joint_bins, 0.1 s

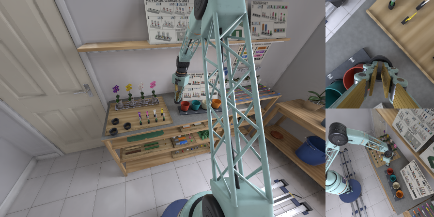R joints 11 41 95 2 44 40, 839 -149 150, 1 2 -100, 79 62 2, 14. Torso joints 155. Camera 62 189 744, 74 -18 -65, -24 -97 0

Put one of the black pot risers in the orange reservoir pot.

134 128 127 128 130 122 20 128
